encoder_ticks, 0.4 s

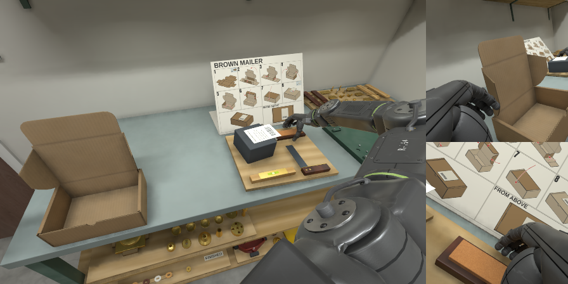R joints 32 94 -69 60 157 -26 -41, 391 -709 38, 18 16 -97, 88 -47 9, 68, tips 13 -1 104, 17 80 105, 4 80 105, -10 81 102, -23 78 91. L joints 71 49 -68 66 138 -70 -43, 574 206 172, -26 -55 -79, -58 74 -33, 61, tips 12 -3 105, 18 -76 105, 3 -76 105, -10 -77 102, -23 -78 91. Torso joints 676. Base. Head -40 42. Camera 117 -56 553, 56 -48 -67, -65 -76 0
2409,3114,1261,2736,3840,1754,1577,68,13,-1,104,17,80,105,4,80,105,-10,81,102,-23,78,91,2852,2611,1276,2803,3615,1256,1556,61,12,-3,105,18,-76,105,3,-76,105,-10,-77,102,-23,-78,91,676,0,0,2048,1589,2526

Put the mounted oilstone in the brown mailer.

2408,3108,1257,2731,3847,1757,1569,60,13,5,104,17,74,105,4,74,105,-10,74,102,-24,72,92,2852,2611,1276,2803,3615,1256,1556,61,12,-2,105,18,-76,105,4,-76,105,-10,-77,102,-23,-78,91,676,0,0,2048,1591,2526
